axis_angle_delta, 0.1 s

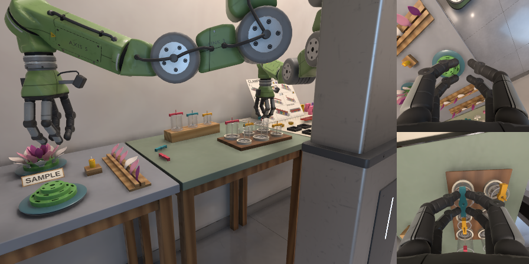R 499 -411 902, 0 0 -100, -99 11 0, 7, tips 18 -11 146, 18 12 146, -18 12 146, -18 -11 146. L 319 514 1007, 0 0 -100, -80 60 0, 16, tips 18 16 146, 18 -16 146, -18 -16 146, -18 16 146. Base. Camera -314 540 1149, 80 -54 -26, -56 -82 -4

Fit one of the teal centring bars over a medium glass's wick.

right position: 0.0 -0.1 -0.7; rotation: -0.45 -0.82 0.35 0.1; gripper: 0.0; thumb: 0.0 1.0 -0.5; index: 0.0 -1.5 -0.7; middle: 0.0 -1.3 -0.5; ring: 0.0 1.2 -0.5
left position: 0.0 0.0 0.0; rotation: -0.90 -0.37 -0.23 0.1; gripper: 1.6; index: 0.0 -0.1 0.0; middle: 0.0 -0.1 0.0; ring: 0.0 0.1 0.0
base: 0.0 0.0 0.0
